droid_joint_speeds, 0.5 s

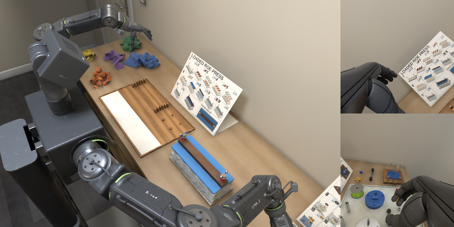R joints 107 73 -124 83 53 -81 144, 502 -620 238, 39 -19 -90, -45 -89 0, 23, tips 13 21 105, 20 57 105, 5 57 105, -8 34 56, -17 33 50. L joints 140 79 -117 113 83 -63 31, 512 342 453, 20 -2 -98, -98 10 -20, 81, tips 13 10 103, 18 -89 104, 3 -90 105, -11 -90 102, -24 -88 86. Torso joints 860. Base. Camera 20 -650 1082, 39 58 -71, 83 -55 0

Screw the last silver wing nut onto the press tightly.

[-0.01, -0.01, 0.00, -0.04, 0.01, 0.03, -0.02, 0.71, 0.000, 0.000, 0.000, 0.000, 0.000, 0.000, 0.000, 0.000, 0.000, 0.000, 0.000, 0.000, 0.000, 0.000, 0.000, 0.00, -0.02, 0.00, 0.01, -0.01, -0.01, 0.03, 0.00, 0.000, 0.000, 0.000, 0.000, 0.000, 0.000, 0.000, 0.000, 0.000, 0.000, 0.000, 0.000, 0.000, 0.000, 0.000, 0.000, -0.002, -0.001, 0.000]
